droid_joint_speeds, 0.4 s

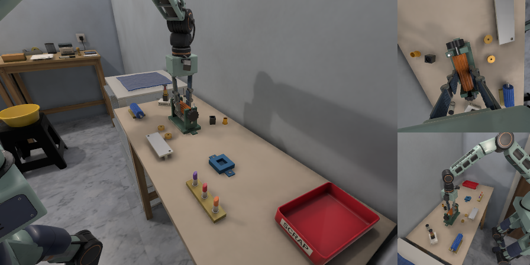R joints 20 47 33 85 -28 57 -49, 599 10 85, 0 0 -100, -93 37 0, 32. Torso joints 370. Base. Camera 94 -440 388, 68 50 -54, 60 -80 1

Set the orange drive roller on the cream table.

[0.02, -0.10, 0.04, -0.04, 0.06, 0.13, -0.04, 0.83, 0.000, 0.000, 0.000, 0.000]
